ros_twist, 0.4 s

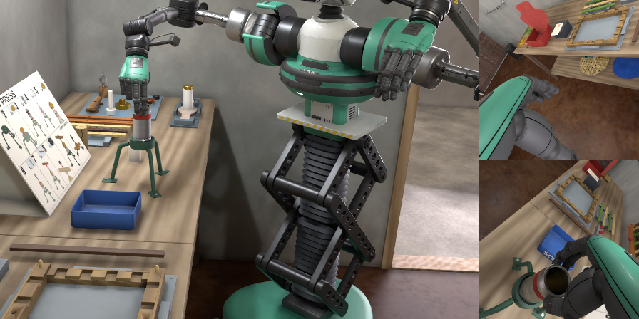R 495 -282 1021, 0 0 -100, 71 71 0, 42, tips 14 16 124, 24 73 125, 7 73 125, -9 40 58, -21 41 53. L 418 398 1198, 0 0 -100, -100 0 0, 96, tips 15 12 123, 21 -106 124, 4 -106 125, -13 -107 122, -28 -104 102. Base. Camera 1531 911 1472, -73 -59 -35, -64 76 5

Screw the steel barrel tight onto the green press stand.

right_twist: {linear: {x: -0.001, y: 0.000, z: -0.001}, angular: {x: 0.02, y: 0.01, z: -1.69}}
right_gripper: {position: 0.027}
right_thumb: {thumb_x: 0.000, thumb_y: 0.000, thumb_z: 0.000}
right_index: {index_x: 0.000, index_y: 0.000, index_z: 0.000}
right_middle: {middle_x: 0.000, middle_y: 0.000, middle_z: 0.000}
right_ring: {ring_x: -0.002, ring_y: 0.004, ring_z: -0.006}
right_little: {little_x: -0.001, little_y: 0.002, little_z: -0.004}
left_twist: {linear: {x: 0.000, y: 0.000, z: 0.000}, angular: {x: 0.00, y: 0.00, z: 0.00}}
left_gripper: {position: 0.096}
left_thumb: {thumb_x: 0.000, thumb_y: 0.000, thumb_z: 0.000}
left_index: {index_x: 0.000, index_y: 0.000, index_z: 0.000}
left_middle: {middle_x: 0.000, middle_y: 0.000, middle_z: 0.000}
left_ring: {ring_x: 0.000, ring_y: 0.000, ring_z: 0.000}
left_little: {little_x: 0.000, little_y: 0.000, little_z: 0.000}
cmd_vel: {linear: {x: 0.000, y: 0.000}, angular: {z: 0.000}}
